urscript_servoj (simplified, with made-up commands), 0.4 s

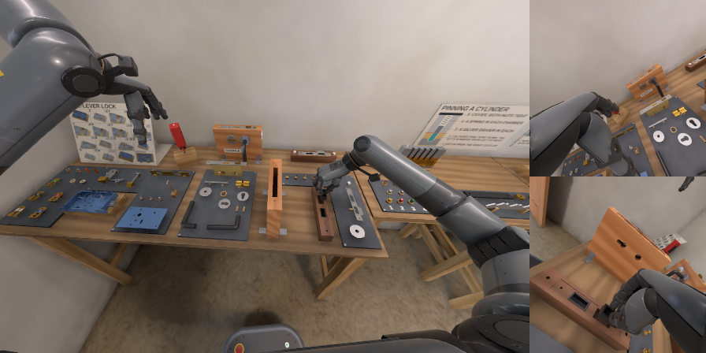R joints 30 61 -27 95 99 -75 -58, 555 -267 89, 0 1 -100, 14 99 1, 3, tips 16 35 123, 24 53 124, 6 56 125, -14 43 56. L joints 50 73 -18 123 70 -96 50, 554 247 389, 0 0 -100, -100 0 0, 96, tips 17 13 122, 29 -106 123, 6 -107 125, -18 -107 121. Torso joints 705. Base. Camera 131 -7 613, 70 -5 -71, -7 -100 0
right: servoj([0.5289, 1.0644, -0.4798, 1.6622, 1.7204, -1.3056, -1.0181])
right: rq_move(247)
right: set_thumb([0.016, 0.035, 0.123])
right: set_index([0.024, 0.053, 0.124])
right: set_middle([0.006, 0.056, 0.125])
right: set_ring([-0.014, 0.043, 0.056])
left: servoj([0.8766, 1.2690, -0.3218, 2.1415, 1.2196, -1.6730, 0.8810])
left: rq_move(0)
left: set_thumb([0.017, 0.013, 0.122])
left: set_index([0.029, -0.106, 0.123])
left: set_middle([0.006, -0.107, 0.125])
left: set_ring([-0.018, -0.107, 0.121])
set_torso([0.705])
set_base([0.000, 0.000, 0.0000])

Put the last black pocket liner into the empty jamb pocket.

right: servoj([0.5253, 1.0549, -0.4886, 1.6540, 1.7083, -1.2970, -1.0244])
right: rq_move(255)
right: set_thumb([0.018, 0.045, 0.120])
right: set_index([0.024, 0.052, 0.123])
right: set_middle([0.006, 0.051, 0.123])
right: set_ring([-0.013, 0.043, 0.056])
set_base([0.000, 0.000, 0.0003])
